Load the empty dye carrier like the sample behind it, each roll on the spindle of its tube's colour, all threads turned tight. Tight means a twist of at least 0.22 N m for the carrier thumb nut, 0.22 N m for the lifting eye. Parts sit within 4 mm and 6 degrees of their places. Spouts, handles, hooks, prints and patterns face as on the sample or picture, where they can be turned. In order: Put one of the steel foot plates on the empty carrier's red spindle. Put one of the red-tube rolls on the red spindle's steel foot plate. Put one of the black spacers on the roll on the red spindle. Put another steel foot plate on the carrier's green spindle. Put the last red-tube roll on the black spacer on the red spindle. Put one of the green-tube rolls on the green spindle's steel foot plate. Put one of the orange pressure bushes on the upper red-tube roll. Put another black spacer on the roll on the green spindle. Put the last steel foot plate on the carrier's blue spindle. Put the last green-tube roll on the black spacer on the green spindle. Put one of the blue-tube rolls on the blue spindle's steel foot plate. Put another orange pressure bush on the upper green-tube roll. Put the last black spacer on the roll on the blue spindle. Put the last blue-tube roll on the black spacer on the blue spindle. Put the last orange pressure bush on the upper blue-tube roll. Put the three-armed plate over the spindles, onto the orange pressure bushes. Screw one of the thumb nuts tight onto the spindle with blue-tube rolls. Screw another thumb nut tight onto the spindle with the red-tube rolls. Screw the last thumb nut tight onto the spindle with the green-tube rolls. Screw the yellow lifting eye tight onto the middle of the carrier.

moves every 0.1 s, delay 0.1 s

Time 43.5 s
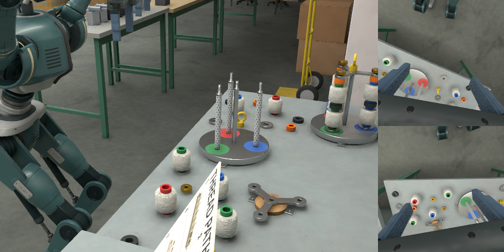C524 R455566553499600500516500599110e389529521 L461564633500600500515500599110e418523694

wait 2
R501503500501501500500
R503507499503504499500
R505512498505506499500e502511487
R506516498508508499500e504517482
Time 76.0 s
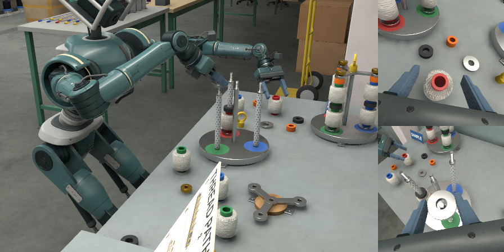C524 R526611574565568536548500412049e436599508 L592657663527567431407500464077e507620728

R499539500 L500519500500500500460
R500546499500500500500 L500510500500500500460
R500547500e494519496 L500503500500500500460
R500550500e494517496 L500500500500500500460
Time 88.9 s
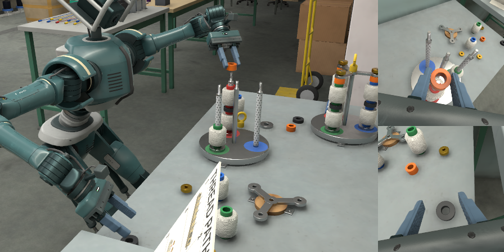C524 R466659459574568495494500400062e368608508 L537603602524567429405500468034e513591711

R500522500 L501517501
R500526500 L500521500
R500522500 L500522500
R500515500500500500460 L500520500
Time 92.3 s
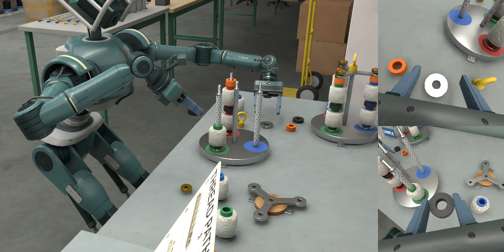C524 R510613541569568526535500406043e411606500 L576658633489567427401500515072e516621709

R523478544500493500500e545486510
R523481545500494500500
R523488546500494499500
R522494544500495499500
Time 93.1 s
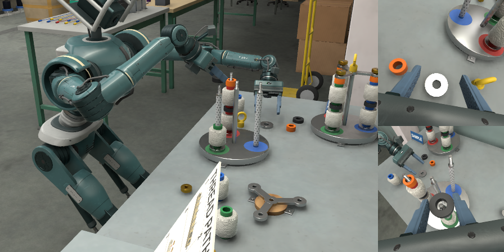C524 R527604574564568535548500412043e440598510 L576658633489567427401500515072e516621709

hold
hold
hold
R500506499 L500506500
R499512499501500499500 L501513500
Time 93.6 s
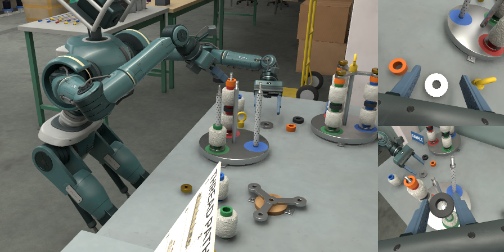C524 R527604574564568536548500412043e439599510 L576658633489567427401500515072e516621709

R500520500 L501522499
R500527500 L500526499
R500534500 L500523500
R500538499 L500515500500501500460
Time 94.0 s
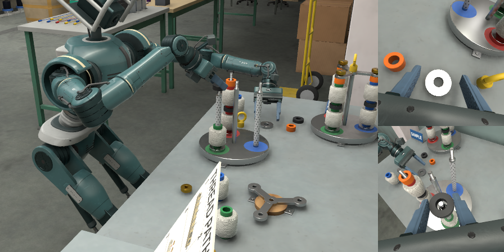C524 R527614574565567536548501412043e437605508 L577668633489567427401500515072e516626707

R500543499 L500507500500500499460
R500547500e493518497 L500503500500500500460
R500540500e493514497 L500501501500500500460
R499531500 L500500500500500500460
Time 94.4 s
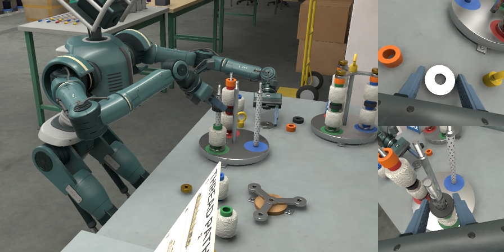C524 R526633574565567536548501412043e434613506 L577671633489567427401500515052e516626707

R499521500 L500500500500500500490
R500514500500500500520 L500498500500500500490
R500507500 L500491500500500500490
R500502500 L501481500
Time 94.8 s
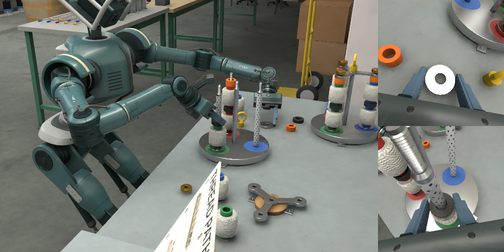C524 R526641574565567536548501412049e433616506 L576670633489567427401500515052e516625707

L500466500
R499500499 L499454499
R493498496 L499446496
R486495491 L497447492
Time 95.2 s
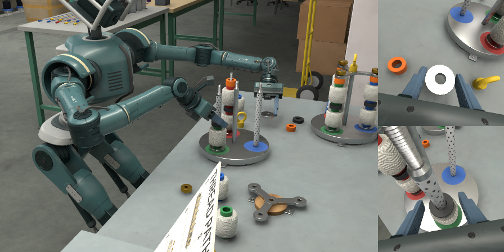C524 R526642574565567536548501412063e432616506 L576654633489567427401500515052e517618708

R477492482 L495448485
R472492473500500500514 L493451479500501500500
R482496462500501500500 L490456472
R496502453500502501500 L489460467e504479482
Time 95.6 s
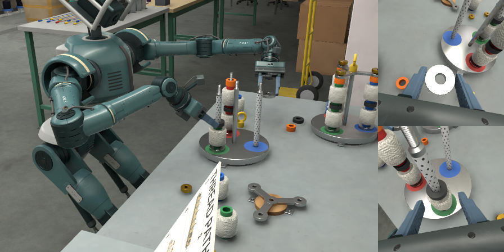C524 R516639564565567536548501412069e418614501 L574632625488567427401500516052e518609704

R504505448500502501500e478499496 L488463462500501500500e503477478
R506506447500502500500 L487466460
R507505447500503499500 L486466459499501500500
R507507448500503500500 L487469459
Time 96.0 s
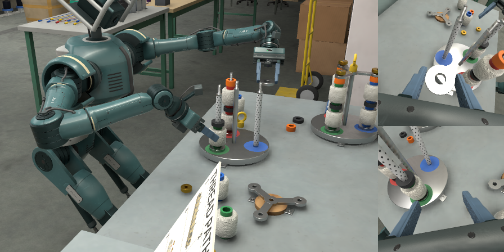C524 R517641542566567534545501411077e409615500 L568616609487568427401500517052e520600693

R507505447500503500500 L487471458500501500500
R506506447499503500500 L485474456
R507506447499503500500 L485481454500501499500
R507506449500503500500 L486489456
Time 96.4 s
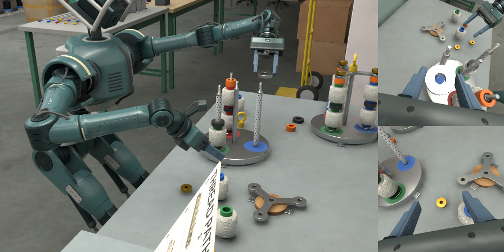C524 R520643518567567531541501409077e409616500 L562604590486568428402500518052e518592676

R507506448500503500500 L489496465
R507505447500503500500 L492501477
R507505447499503500500 L497501490499500500500
R507506448499503500500
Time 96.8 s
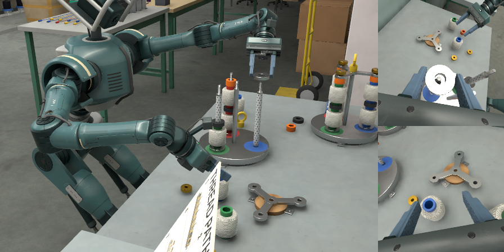C524 R523646495568567529537501407077e415618501 L558603576487568428402501519052e517591668

R507505448500503500500 L500500500
R507505451500503500500
R505504463
R503502477
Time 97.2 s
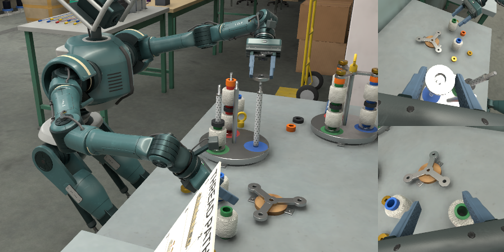C524 R526649474569567526534501406077e429617505 L558603576486567427402501519052e517591668

R501500488499501500500
hold
hold
hold
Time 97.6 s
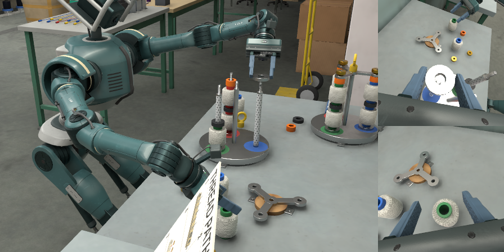C524 R526649470570567525534501406077e432616506 L558603576486567427402501519052e517591668

R501508500500501500500 L500505501
R501518500 L500513501500500501500
R500529500499501500500 L501521500
R500535500 L500527500
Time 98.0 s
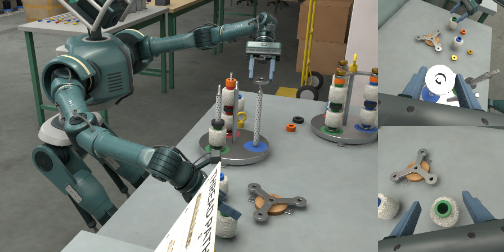C524 R527656470570567524532500405077e431620506 L558608576486567427402500519052e518594669

R499529500 L500534500
R500519501501500500460 L501539501
R500509500500500500460 L500544500
R500504500500500501460 L500548500
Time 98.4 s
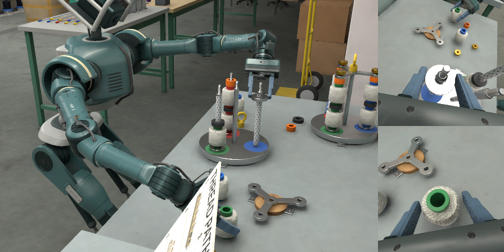C524 R527665470570567524532500405066e432624507 L558625576486567427402500519052e520604674

R500501500500500501460 L500549500
R500500500500500500460 L500549501
R500500500500500500490 L500549500
R500499500500500500490 L500547500
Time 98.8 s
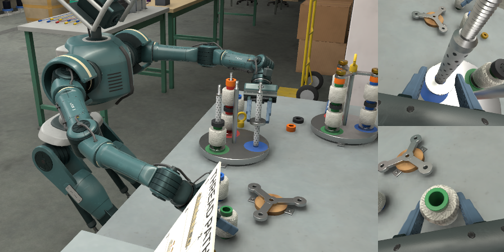C524 R526666470569568524532501405056e432623507 L558647576486567427402500519052e520615676

R500492500500500500490 L500540500
R500483501 L500530500
R500471507 L500520500
R500462516500499500500 L500514500500500500521
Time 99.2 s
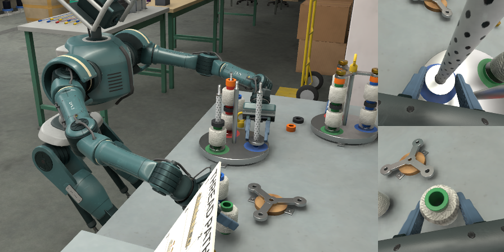C524 R527659471569568524532500405056e430621506 L558662576486567427402500519052e519623675

R500462528500498500500e477485491 L500506500
R500468538500498500500 L500502501
R500472543500498500500
R500472544501497500500 L500500501
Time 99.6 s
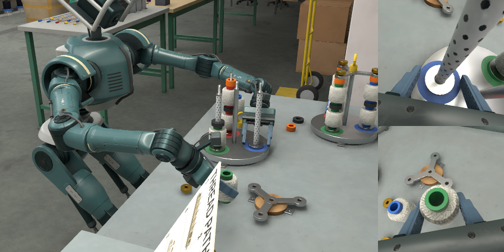C524 R527644486569568525534500406056e420616502 L558663576486567427402500519073e519624675

R500471545501497500500 L501496506
R500472544500497500500 L503490513e503492512
R500471543 L505481524
R500471544500498500500 L506475533500500500504
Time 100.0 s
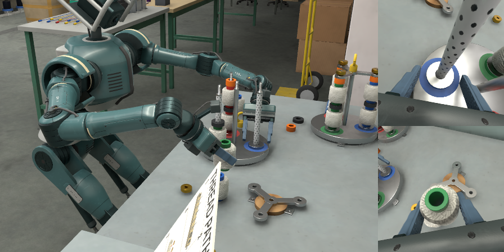C524 R527631505568568528538500407056e417612501 L559659582486567427402500519073e520621681

R500472544501497500500 L506471539
R501472544501497500500 L506472541
R501472543500498499500 L503477544
R500472543500498500500 L500484547
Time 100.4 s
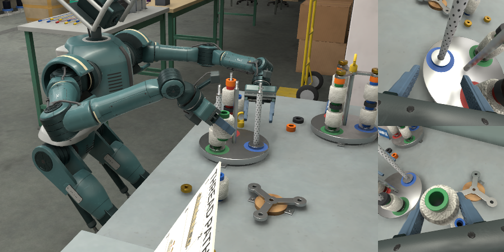C524 R527619524567568530541500409056e420608502 L561647600486567427402500519077e520616697

R500472544500497500500 L496492549
R501472544500497500500e514485505 L493498550500499500500
R500472544500498500500e517482507 L491502550
R500472544500498500500e518484508 L491502550
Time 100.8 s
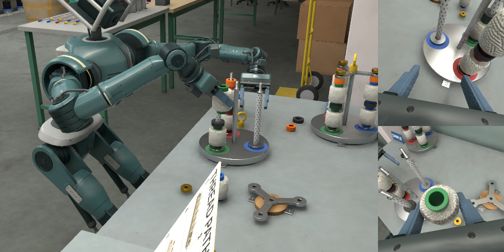C524 R527606544566568532544500410056e427601504 L559646622487567427402500518077e514616716

R500476544500497500500e520483510 L491502550500499501500
R500480546 L491502550
R500486548500498500500 L490503551
R500493546501498500500 L491502550500500500500
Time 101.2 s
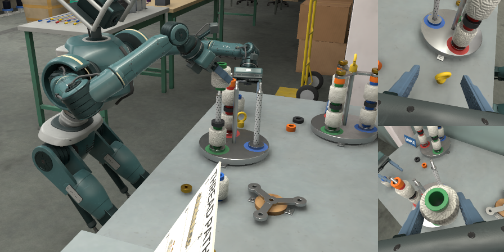C524 R528598564565568534547500412056e435595509 L555646644488567427401500516077e504616732

R500498534 L492502548500499500500
R500501522500499499500 L492502544
R500502510 L493501533
R500501503 L496501521
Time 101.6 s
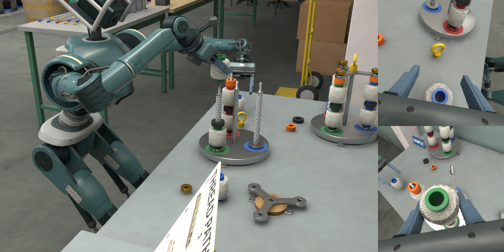C524 R528597575565567535548500412056e440593511 L551647663489567426401500515077e494615743

L498501510
hold
hold
hold
R501505499500500501500 L501508500501499500500
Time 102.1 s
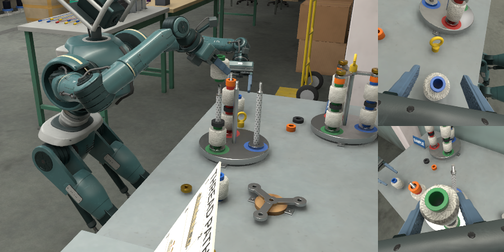C524 R528598575565567536548500412056e440593511 L551647665488567427401500516077e493615744

R501511499 L501517500
R501519500 L500528499e500502500
R500524500 L500535499
R500530500 L500530500
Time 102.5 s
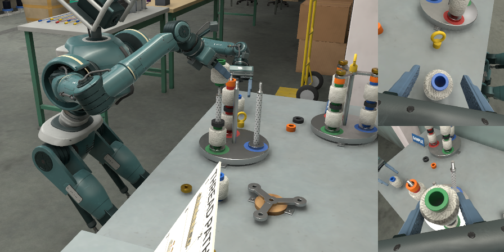C524 R528604575564568536548500412056e439597510 L551656665489568427401499515077e493616744

R500535500 L500520500500499500460
R499540500 L500509500500499499460
R499542500 L500503500500500499460
R500536500 L500500501500500500460
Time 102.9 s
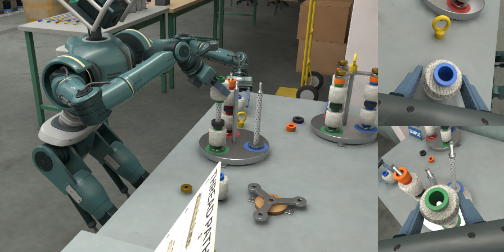C524 R528620575564568536548501412056e437605508 L551664665490567427401500514057e493618744

R500528500e495508497 L500500500500500500490
R500519500e498505499 L500500500500500500490
R500512500500500500520e497505498 L500499500500500500490
R500506500 L500493500
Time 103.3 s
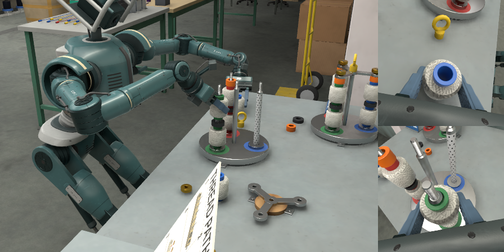C524 R528631575564567536548501412056e435608507 L551664665490567427401500514056e493618744

R500502500 L500483499
L501470493
R499500499 L501462486
R493498496 L501461474500501500500e512491490
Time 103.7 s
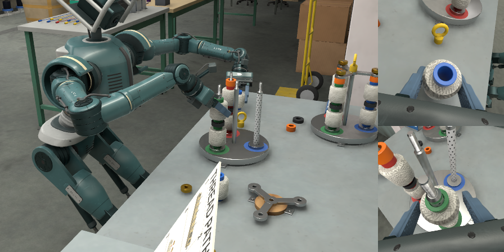C524 R527632575564568536548500412076e435608507 L551655663490567427401500514056e494616743

R485495491 L502465464e519491483
R473491484 L503468459500501500500
R463488478500500500478 L503470459
R461489471 L503468459
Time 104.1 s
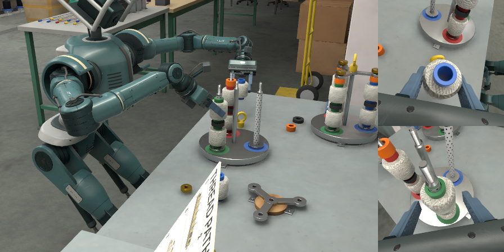C524 R519629570565567536548500412076e423607502 L552640648489568427401500515056e503613734

R465496464 L503468459
R477506457 L503469459500501500500
R489513452 L503469460
R497518449 L503469459
